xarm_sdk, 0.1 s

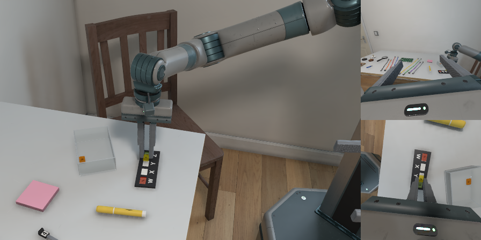R 658 -426 34, 7 8 -99, 70 -72 -1, 15. L 616 71 312, 68 -73 -7, -71 -68 18, 128. Camera 1156 173 778, -56 -54 -62, -73 69 6
right.set_servo_cartesian([658.5, -425.9, 33.9, -179.7, -5.9, 44.2])
right.set_gripper_position(99)
left.set_servo_cartesian([616.3, 70.8, 312.0, 111.8, -78.6, 21.7])
left.set_gripper_position(850)

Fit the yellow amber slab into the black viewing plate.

right.set_servo_cartesian([657.8, -425.3, 29.3, -179.8, -5.9, 44.1])
right.set_gripper_position(54)
left.set_servo_cartesian([615.9, 71.0, 312.2, 111.3, -78.7, 22.2])
